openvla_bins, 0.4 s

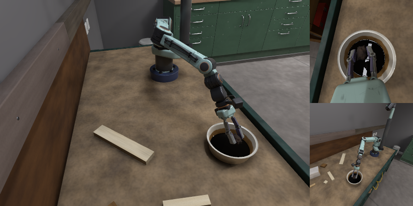R 272 112 646, 39 92 3, -83 36 -43, 29. Camera 1293, -4 -80 -60

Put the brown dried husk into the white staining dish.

131 146 139 130 129 129 0
